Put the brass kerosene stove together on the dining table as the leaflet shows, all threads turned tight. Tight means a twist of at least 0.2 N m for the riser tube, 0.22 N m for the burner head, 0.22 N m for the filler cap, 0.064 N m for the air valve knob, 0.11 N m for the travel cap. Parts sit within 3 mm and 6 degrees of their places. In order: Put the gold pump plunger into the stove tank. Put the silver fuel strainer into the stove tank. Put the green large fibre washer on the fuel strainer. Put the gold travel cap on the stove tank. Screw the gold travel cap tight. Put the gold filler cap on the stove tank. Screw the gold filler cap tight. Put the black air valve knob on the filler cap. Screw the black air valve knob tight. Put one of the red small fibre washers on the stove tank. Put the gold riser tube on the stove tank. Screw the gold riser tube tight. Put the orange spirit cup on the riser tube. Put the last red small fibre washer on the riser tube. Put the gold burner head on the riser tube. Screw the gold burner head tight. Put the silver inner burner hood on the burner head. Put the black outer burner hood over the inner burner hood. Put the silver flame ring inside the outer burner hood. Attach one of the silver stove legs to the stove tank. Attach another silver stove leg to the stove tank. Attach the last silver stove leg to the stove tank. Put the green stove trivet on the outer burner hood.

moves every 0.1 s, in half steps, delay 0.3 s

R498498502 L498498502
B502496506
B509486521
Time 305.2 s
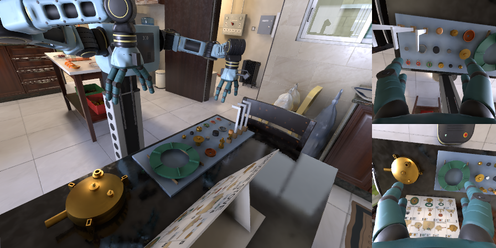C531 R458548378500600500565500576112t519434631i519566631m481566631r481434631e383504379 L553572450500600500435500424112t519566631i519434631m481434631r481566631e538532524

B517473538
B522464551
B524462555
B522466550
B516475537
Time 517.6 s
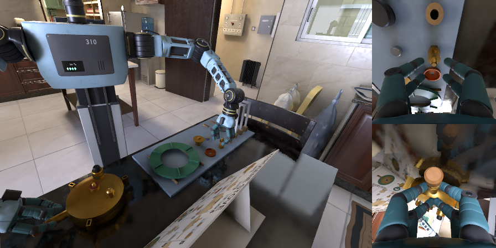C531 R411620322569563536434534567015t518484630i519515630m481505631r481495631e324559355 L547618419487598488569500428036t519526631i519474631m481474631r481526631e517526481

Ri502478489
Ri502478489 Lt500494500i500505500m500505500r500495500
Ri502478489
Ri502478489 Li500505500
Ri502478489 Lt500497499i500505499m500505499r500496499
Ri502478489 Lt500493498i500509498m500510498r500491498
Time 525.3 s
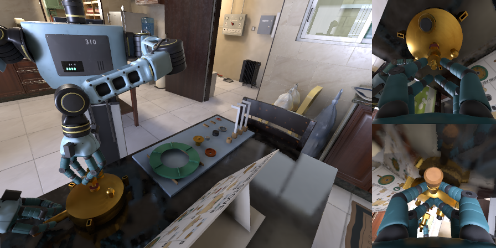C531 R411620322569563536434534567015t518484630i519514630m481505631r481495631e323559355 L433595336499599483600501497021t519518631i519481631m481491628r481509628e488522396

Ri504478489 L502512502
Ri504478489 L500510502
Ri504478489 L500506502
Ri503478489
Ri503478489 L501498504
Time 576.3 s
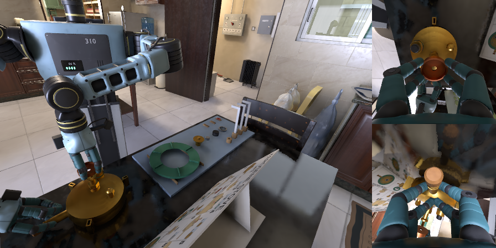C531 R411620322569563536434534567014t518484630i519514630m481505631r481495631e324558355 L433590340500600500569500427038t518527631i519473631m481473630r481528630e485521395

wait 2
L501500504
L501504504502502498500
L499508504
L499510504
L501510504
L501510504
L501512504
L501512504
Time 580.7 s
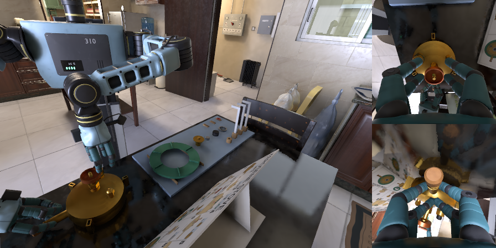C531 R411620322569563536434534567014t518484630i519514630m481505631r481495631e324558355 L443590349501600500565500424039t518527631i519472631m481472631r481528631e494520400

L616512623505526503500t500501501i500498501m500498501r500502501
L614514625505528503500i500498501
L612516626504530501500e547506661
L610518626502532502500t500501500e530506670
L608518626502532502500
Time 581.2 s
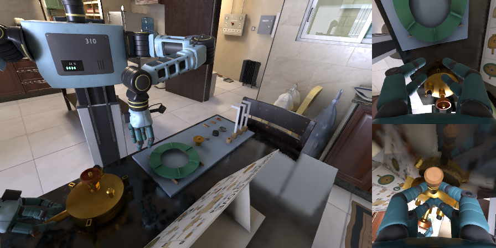C531 R411620322569563536434534567014t518484630i519514630m481505631r481495631e324558355 L467590374498600500551501414032t518524631i519476631m481477631r481524631e516519427

L607520629503532504500
L607520630503532504500
L605520633503532504500
L604520635502534502500
L600520636502534502500
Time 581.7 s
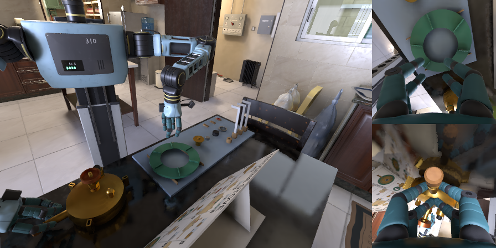C531 R411620322569563536434534567014t518484630i519514630m481505631r481495631e324558355 L491594399496600501531502405035t518526631i519474631m481474631r481526631e522522464

L600520638500534502500e418508620
L598522638500532502500e417506602
Ri499479490 L596522640500532502500e421504584
Ri499479490 L594522640500532502500e428500567
Ri499479490 L593522643500532502500e440492551
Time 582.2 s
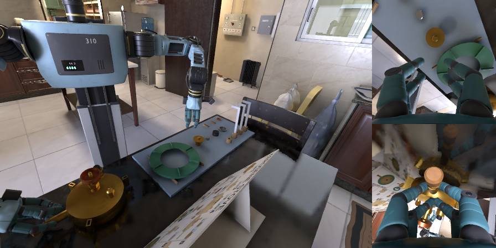C531 R411620322569563536434534567014t518484630i519514630m481505631r481495631e324558355 L512598427494600502507502400035t518526631i519474631m481474631r481526631e508525498

Rt501513495i499479490 L591524643500530502500e454494535
Ri499479490 L591526643500528502500e465496525
Ri499479490 L589528643500526502500e474498518
Rt500513495i499479490 L587532645500526500500e487504508
L585538644500524500500e498510500
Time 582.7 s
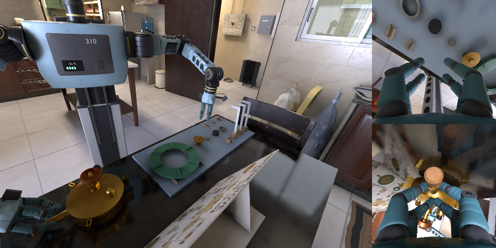C531 R411620322569563536434534567014t519484630i519514630m481505631r481495631e324558355 L532603456491600503484501401035t518526631i519474631m481474631r481526631e493525512

L580544640500522500500e509514493
L570552624502518500500e518520485
L557558603502512500500
L536556570
L517546538
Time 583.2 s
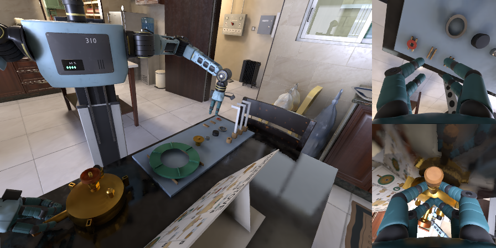C531 R411620322569563536434534567014t519484630i519514630m481505631r481495631e324558355 L549611485490599503467499406035t518526631i519474631m481474631r481526631e491526513

L506528517
hold
hold
hold
hold
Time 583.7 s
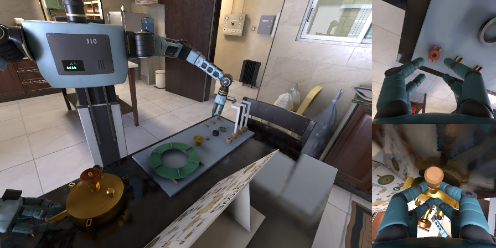C531 R411620322569563536434534567014t519484630i519514630m481505631r481495631e324558355 L555621496489599504464500407035t518526631i519474631m481474631r481526631e495530510

hold
L498500500
L496500499
hold
hold
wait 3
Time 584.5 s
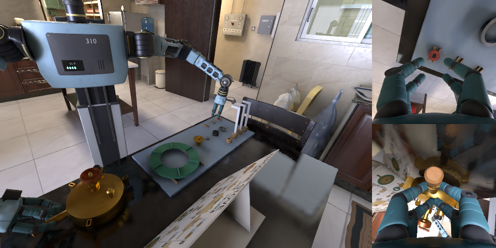C531 R411620322569563536434534567014t519484630i519514630m481505631r481495631e324558355 L555621496490599504464500407035t518526631i519474631m481474631r481526631e495530510

hold
L498504502
L498512502
L498522502
L498528500498500498500
L496526503
L496522503
hold
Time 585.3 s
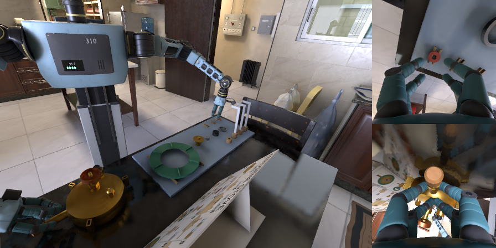C531 R411620322569563536434534567014t519484630i519514630m481505631r481495631e324558355 L555624496490599504464500407035t518526631i519474631m481474631r481526631e496531509

hold
hold
Lt500495500i500505500m500505500r500495500
Lt500497500i500506499m500506499r500494499
Lt500495499i500508498m500508498r500492498
Lt500496499i500508498m500507498r500492498
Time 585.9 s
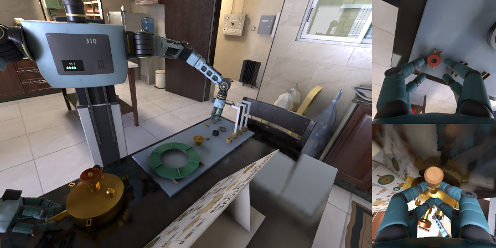C531 R411620322569563536434534567014t519484630i519514630m481505631r481495631e324558355 L555627496491599503464500407036t518526631i519474631m481474631r481526631e496532508

Lr500495499
Lt500497499i500504499m500504499r500496499
Lt500497500i500504500m500503500
Lr500498500
Li500504499
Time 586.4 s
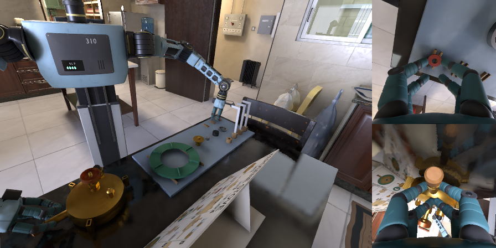C531 R411620322569563536434534567014t519484630i519514630m481505631r481495631e324558355 L555627496490599503464500407022t518520630i519482630m481483629r481517630e496533508

Lt500496499i500505499m500502500r500498500
Lr500498500
Lt500495499m500502500r500498500
Li500506499
L500498502
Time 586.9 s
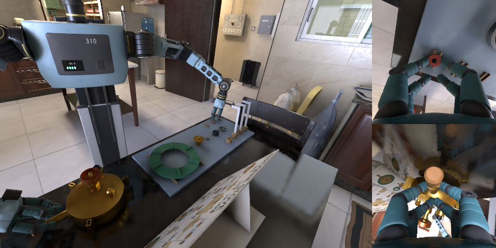C531 R411620322569563536434534567014t519484630i519514630m481505631r481495631e324558355 L555627496491599503464500407020t518519631i519483630m481486629r481514629e496533508

L500492502
L500484500
L498474500
Ri501479490 L491462491e484488514
Ri501479490 L480446472e480480519
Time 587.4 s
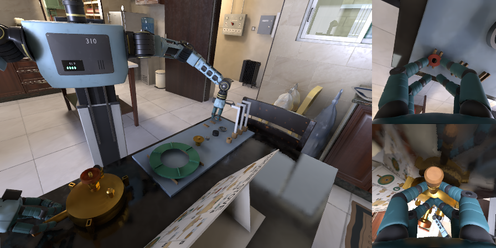C531 R411620322569563536434534567014t519484630i519515630m481505631r481495631e324558355 L555627496491599503464500407020t518518631i519482631m481488629r481512629e496532508

Ri501479490 L466438446500498500500t500496499i500507498m500502500r500498500e477476521
Ri502479490 L450436420500494500500t500497500e475470522
Ri502479490 L438444404500490500500t500498501i500501501m500501502r500499502e478478517
Rt499513495i502479490 L451462426t500498502i500501502m500501502r500499502
Ri502479490 L472482459t500497501i500501502m500502502r500498502
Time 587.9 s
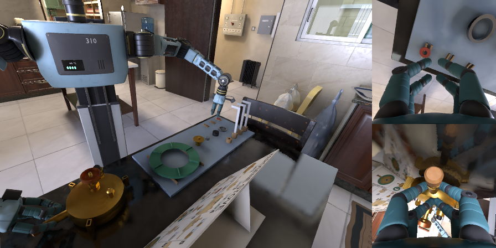C531 R411620322569563536434534567014t519484630i519514630m481505631r481495631e324558355 L552617490491600504464500407010t518514630i519488630m481489629r481512629e493529512

Ri502479490 Lt500496500i500503500m500504500r500496500
Rt500513495i502479490 Lt500494500i500505500m500505500r500495500
Ri502479490 Lt500495500i500505500m500505500r500495500
R498498502i502479490 L498498502500500500500t500495500i500504500r500496500
Ri502479490 Lt500497498i500504498m500505498r500495498
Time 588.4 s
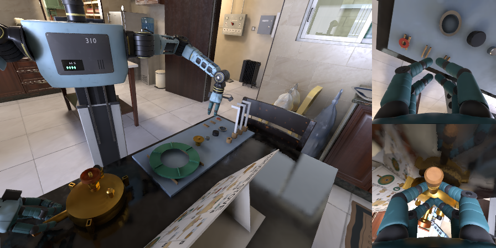C531 R411620322569563536434534567014t518484630i519514630m481505631r481495631e324558355 L545611479491600504468501405003t518510631i519490631m481492631r481509631e490526514

Ri502479490 Lt500494497i500508496m500509496r500491496
Ri502479490
Ri502479490 Lt500495498
Ri502479490 L501498504t500496499i500506498m500507497r500493497
Ri502479490 L503490510t500497499i500505498m500506497r500494497
Ri502479490 L512488525500502500500t500498499i500504499m500505498r500495498
Ri502479490 L528500553500504500500t500505500i500497500m500497499r500503499
Ri502479490 L543520575500506500500t500515500i500486500m500486500r500514500
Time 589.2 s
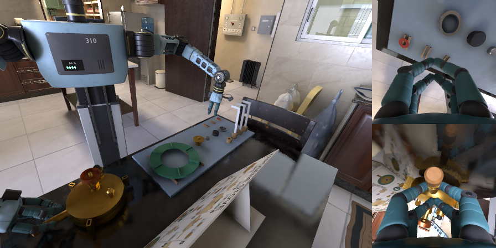C531 R411620322569563536434534567014t518484630i519514630m481505631r481495631e324558355 L545611479491600504468500405000t518506631i519494631m481494631r481506631e490526514

Ri502479490 L549542588500506500500t500516500i500480500m500480500r500520500e518522485
Ri502479490 L544552581500506500500t500516500e526530480
Ri502479490 L530550556t500509500
Ri502479490 L514542530t500504500i500497500r500504500
Ri502479490 Li500499500
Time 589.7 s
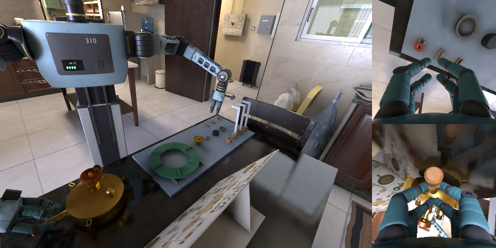C531 R411620322569563536434534567014t518484630i519514630m481505631r481495631e324558355 L551613489490599503465500406018t518518631i519483631m481484631r481516631e492527513

Ri502479490
Ri502479490 L498502502
Ri502479490
Ri502479490
Ri502479490
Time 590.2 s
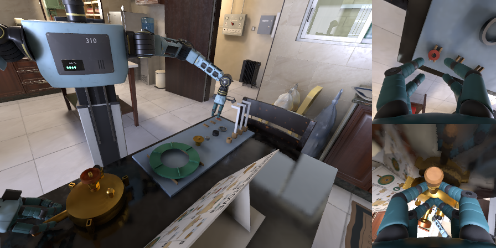C531 R411620322569563536434534567014t518484630i519514630m481505631r481495631e324558355 L555621496490599504464500407036t518526631i519474631m481474631r481526631e495530510

Ri502479490
Ri502479490
Ri502479490
Ri502479490
Ri502479490
Ri502479490
Ri502479490
Ri502479490
Ri502479490 L498500500
Ri502479490 L498506500
Ri502479490 L498514500
Ri502479490 L498522502500500502500
Ri502479490 L498528502
Ri502479490 L498526502
Ri502479490 L498520500
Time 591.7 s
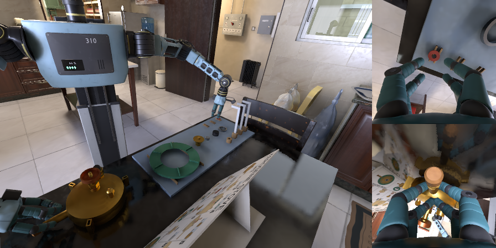C531 R411620322569563536434534567014t518484630i519514630m481505631r481495631e324558355 L555622496491599504464500407036t518526631i519474631m481473631r481526631e495531510

Ri502479490
Ri502479490
Ri502479490
Ri502479490 Lt500499500i500501500m500502500r500498500
Ri502479490 Lt500496499i500507498m500507498r500493498
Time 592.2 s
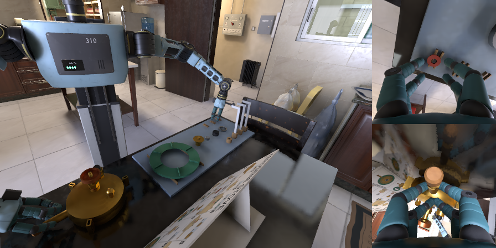C531 R411620322569563536434534567014t518484630i519514630m481505631r481495631e324558355 L555627496490599504464500407036t518526631i519474631m481473631r481526631e497532508

Ri502479490 Li500506498
Ri502479490 Li500506499
Ri502479490 L498500502t500498500m500503500r500497500
Ri502479490 Lt500498500i500502500m500502500r500498500
Ri502479490 Lt500497501i500502501m500502501r500498501
Ri502479490 Lt500497501i500502501m500502501r500498501
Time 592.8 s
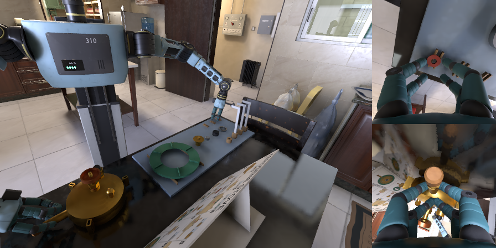C531 R411620322569563536434534567014t518484630i519514630m481505631r481495631e324558355 L555627496490599504464500407026t518522630i519480630m481480630r481520630e497532508

Ri502479490 Lt500496501i500502501m500503501r500497501
Ri502479490 L498500502t500495500i500504501m500503501r500497501
Ri502479490 L498500502t500499499i500499500m500504500r500496500
Ri502479490 L498498502m500505500r500495500
Ri502479490 Lm500505500r500495500
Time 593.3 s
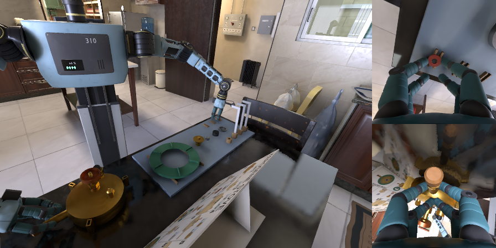C531 R411620322569563536434534567014t518484630i519514630m481505631r481495631e324558355 L555627496490599504464500407022t518520632i519481631m481483631r481517631e497532508

Ri502479490 Lm500505500r500495500
Ri502479490 Lt500501500m500505500r500495500
Ri502479490 Lm500505500r500495500
Ri502479490 Lm500505500r500495500
Ri502479490 Li500501500m500501500r500499500
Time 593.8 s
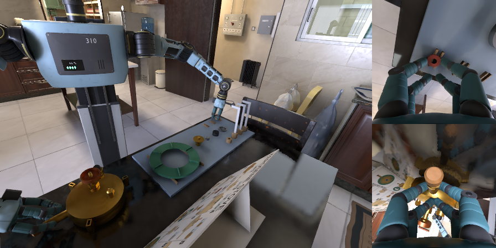C531 R411620322569563536434534567014t518484630i519514630m481505631r481495631e324558355 L555627496490599504464500407023t518519631i519480631m481489631r481510631e497532508

Ri502479490 Lt500496499i500506498m500505497r500495497
Ri502479490 Lt500501501i500499500m500488500r500512500
Ri502479490 Lt500503500i500496500m500484500r500516500
Ri502479490 Lt500504501i500494501
Ri502479490 Lt500503500i500496500
Ri502479490 Lt500501500i500498500
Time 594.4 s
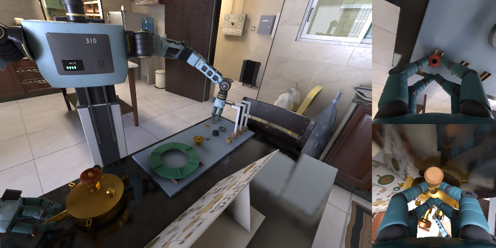C531 R411620322569563536434534567014t518484630i519514630m481505631r481495631e324558355 L555627496490599504464500407022t518520631i519482631m481492630r481508630e497532508

Ri502479490
Ri502479490 Lt500495500i500505500m500505500r500495500
Ri502479490
Ri502479490 Lt500495500m500505500r500495500
Ri502479490 Lt500495500i500505500m500505500r500495500
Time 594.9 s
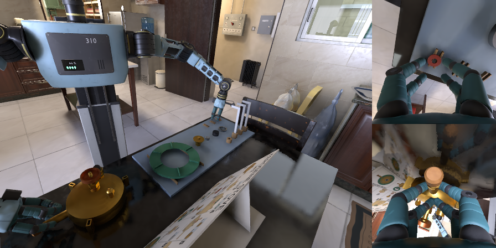C531 R411620322569563536434534567014t518484630i519514630m481505631r481495631e324558355 L555627496490599504464500407030t518523631i519477631m481477631r481522631e497532508

Ri502479490 Lt500499500i500501500m500505500r500495500
Ri502479490 Li500500499m500505500r500495500
Ri502479490 Lt500501500m500505500r500495500
Ri502479490 Lm500505500r500495500
Ri502479490 Lm500505500r500495500
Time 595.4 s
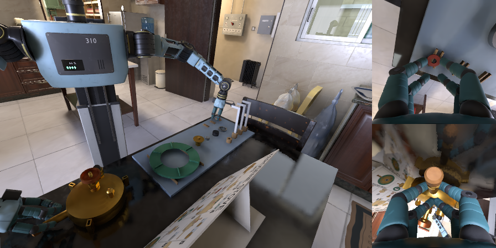C531 R411620322569563536434534567014t518484630i519514630m481505631r481495631e324558355 L555627496490599504464500407022t518518631i519480631m481485631r481515631e497532508

Ri502479490 Li500499501m500505500r500495500
Ri502479490 Lm500505500r500495500
Ri502479490 Lt500498499m500501499r500499499
Ri502479490 Lt500494498i500506498m500505497r500495497
Ri502479490 Lt500494498i500508498m500506497r500494497
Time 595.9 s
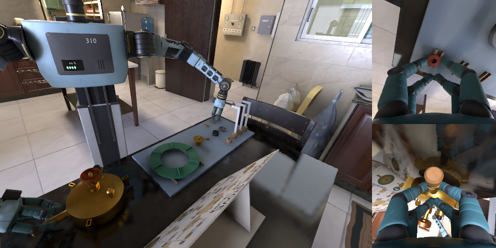C531 R411620322569563536434534567014t518484630i519514630m481505631r481495631e324558355 L555627496490599504464500407023t518519631i519479631m481492631r481508631e497532508

Ri502479490
Ri502479490
Ri502479490
Ri502479490
Ri502479490
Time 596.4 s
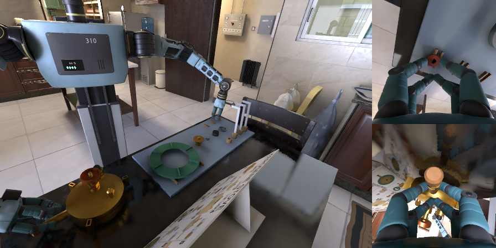C531 R411620322569563536434534567014t518484630i519514630m481505631r481495631e324558355 L555627496490599504464500407020t518517631i519480631m481493630r481506630e497532508

Ri502479490
Ri502479490
Ri502479490 L498498502
Ri502479490 L498492502
Ri502479490 L498486502
Ri502479490 L498476500
Ri502479490 L493462491
Ri502479490 L482446474
Ri502479490 L469436450500496500500
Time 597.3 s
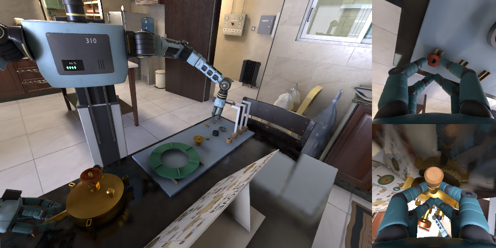C531 R411620322569563536434534567014t518484630i519514630m481505631r481495631e324558355 L555626497490599504464500407020t518517630i519481631m481493630r481506630e497532508

Ri502479490 L451436422500494500500e475476522
Ri502479490 L438442402500490500500
Ri502479490 L430450389498488500500
Ri502479490 L425458385498486500500e495484505
Ri502479490 L423462383498486502500e504494497
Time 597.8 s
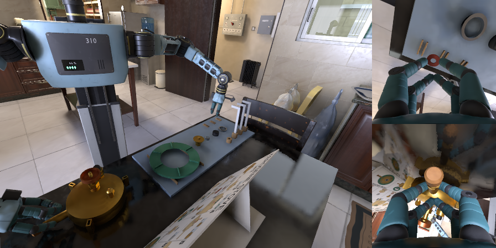C531 R411620322569563536434534567014t518484630i519514630m481505631r481495631e324558355 L550614487490599504466501406020t518516630i519481631m481493630r481506630e493526512

Ri502479490 L421466382498486502500e511500492
Ri502479490 L421466382498484502500e518504487
Ri502479490 L419470384498484500500
Ri502479490 L419470384498482500500
Ri502479490 L417472384498482500500
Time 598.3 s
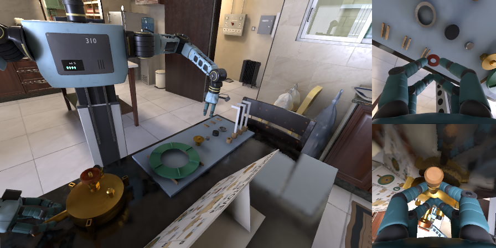C531 R411620322569563536434534567014t518484630i519514630m481505631r481495631e324558355 L535606462491599503475501403020t518516630i519481631m481493630r481506630e491524513

Ri502479490 L415472385498482502500e552508454
Ri502479490 L415474385498482502500t500498500e559508445
Ri502479490 L416474387498482502500t500500502i500500502m500502501r500498501e563510433
Ri502479490 L436480418498486500500t500499502i500502502
Ri502479490 L463488455t500498501i500502501
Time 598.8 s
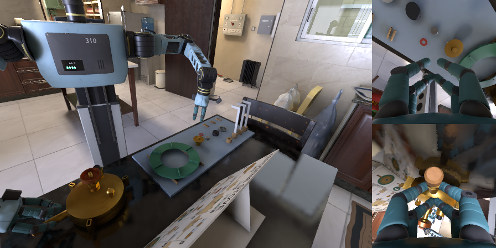C531 R411620322569563536434534567014t518484630i519514630m481505631r481495631e324558355 L518600438491600502487501401011t518513629i519486630m481493630r481506630e499524508

Ri502479490 Lt500495500i500505500
Ri502479490 Lt500495500i500505500m500503499
Ri502479490 Lt500495500i500505500
Ri502479490 L498498502500500500500t500495500i500505500
Ri502479490 Lt500501501i500500501m500499500r500501500
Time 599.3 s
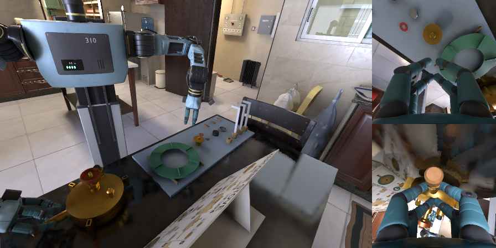C531 R411620322569563536434534567014t518484630i519514630m481505631r481495631e324558355 L509597425491600501495500400004t518510631i519489631m481493632r481507632e507525499

Ri502479490 Lt500516504i500483505m500483504r500517504
Ri501479490 Lt500532505i500468505m500465504r500535504
Ri501479490 Lt500549500i500458502m500457502r500553499
Ri501479490 Lt500542497i500457496m500456496
Ri501479490 Lt500528495i500468494m500468494r500530494
Lt500513496m500481495
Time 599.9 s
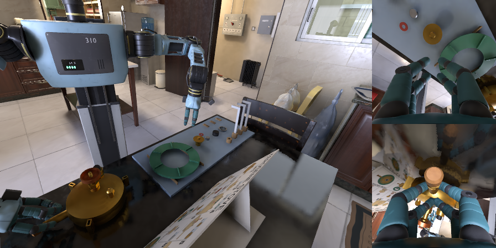C531 R411620322569563536434534567014t518484630i519514630m481505631r481495631e324558355 L509597425491600501495500400025t518521635i519479636m481480635r481520636e507525499

Rm500479488r500520488 Lt500506498
Rm500480488
L501496506500502500500
Rm500479488 L506492511500504500500t500499500i500501500m500501500r500499500
L516498528500516500500t500488500i500512500m500512500r500488500
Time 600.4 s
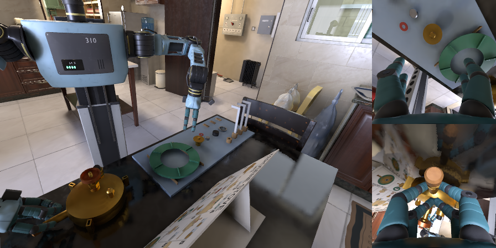C531 R411620322569563536434534567014t518484630i519514630m481505631r481495631e324558355 L509597425491600501495500400112t518566631i519435631m481435631r481565631e507525499

Rr500521488 L527514549500532500500
L537530565500552500500t500489500i500511500m500511500r500488500
Ri501479490m500478488 L543544577502568500500t500489499i500510499m500510499r500489499e474496528
Ri501479490 L545552579502580500500t500489498i500511498m500511499r500489497e477492525
Ri501479490 L545554579502586500500t500489493i500511494m500511495r500488492e484494514
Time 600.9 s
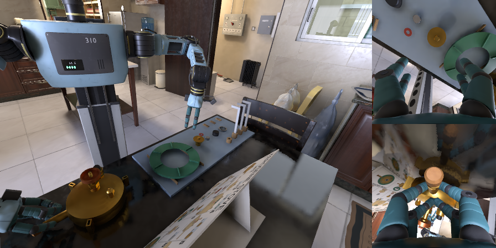C531 R411620322569563536434534567014t518484630i519514630m481505630r481495631e324558355 L512598430490600502483500401094t518555631i519445632m481444632r481555631e505525501

Ri501479490 L543562575502588502500t500485485i500513486m500513487r500485485e491490509
Ri501479490 L540570571503588504500t500485484i500516483m500517483r500484484e502494498
Ri501479490 L535580560503580504500t500488486i500514485m500514484r500487486
Ri501479490 L524586543503568504500t500493492i500510490m500510489r500492491
Ri501479490 L514576526502546502500t500497497i500504496m500503495r500497496
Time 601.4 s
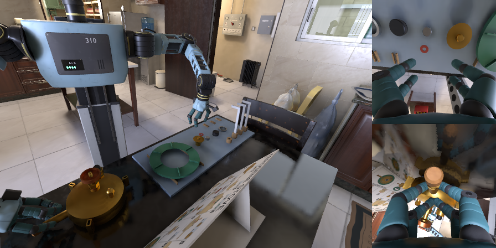C531 R411620322569563536434534567014t518484630i519514630m481505631r481495631e324558355 L521610446492599508431500428058t518536621i519462623m481461624r481536622e500523506

Ri501479490 L506558515502526500500t500498498i500502497m500502497r500498497
Ri501479490 L501534508t500499499i500501499m500501499r500499499
Ri501479490 Lt500497499i500503499m500504499r500496499
Ri501479490 Lt500499499i500501499m500502499r500498499
Ri501479490 Lt500501500i500500499m500500499r500501500
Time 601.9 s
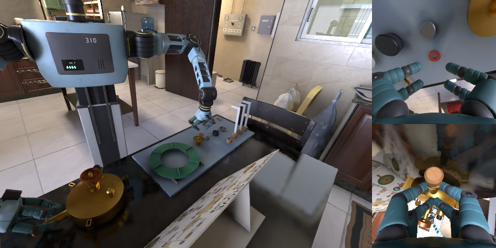C531 R411620322569563536434534567014t518484630i519515630m481505631r481495631e324558355 L526625453494599513409499459035t519526610i519474611m481474611r481526610e505523501

Ri501479490 Lt500501500r500502500
Ri501479490
Ri501479490
Ri501479490
Ri501479490
Ri501479490
Ri501479490
Ri501479490
Ri501479490
Ri501479490
Ri501479490
Ri501479490 L498502500
Ri501479490 L496508499
Ri501479490 L496516499
Ri501479490 L496524501e519496477
Ri501479490 L498526500e524492470
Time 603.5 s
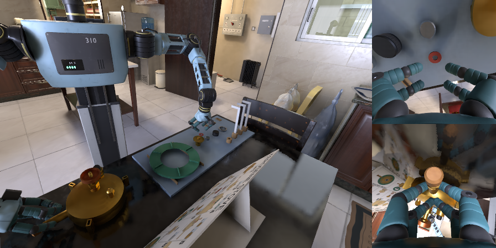C531 R411620322569563536434534567014t518484630i519514630m481505631r481495631e324558355 L526627453494599513409500460034t519525609i519475610m481475610r481525610e506523500

Ri501479490 L498522500e520492473
Ri501479490 L498514500
Ri501479490
Ri501479490
Ri501479490 L498500502
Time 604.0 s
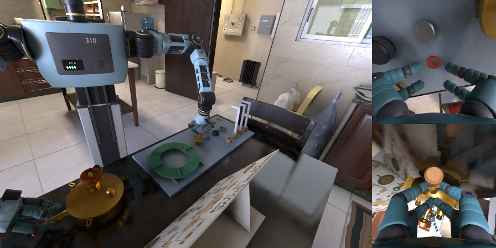C531 R411620322569563536434534567014t518484630i519515630m481505631r481495631e324558355 L526631453494599513409500460034t519525609i519475610m481475610r481525610e509522496

Ri501479490
Ri501479490
Ri501479490
Ri501479490
Ri501479490 L498500500
Ri501479490 L498502500
Ri501479490
Ri501479490 L498502502
Ri501479490
Ri501479490
Ri501479490 Li500499501
Ri501479490 Lt500501501
Ri501479490
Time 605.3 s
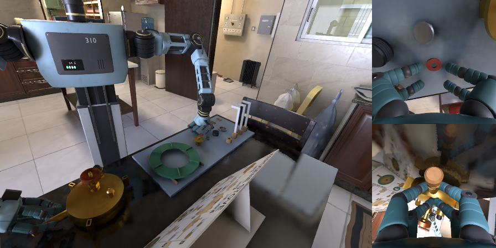C531 R411620322569563536434534567014t518484630i519514630m481505631r481495631e324558355 L525632453494599512409500460034t518525609i519475609m481475610r481525610e510522495

Ri501479490
Ri501479490 Lt500499501i500501501m500501500r500499500
Ri501479490 Lt500495500i500505500m500504500r500496500
Ri501479490
Ri501479490 Lt500494499i500505499m500504499r500496499
Ri501479490 Lt500495500i500505500m500505500r500494500
Lt500495500i500505500m500505500
Lt500495500i500505500m500505500r500495500
Lt500495500i500505500m500505500r500495500
Lt500495500i500505500m500505499r500495499
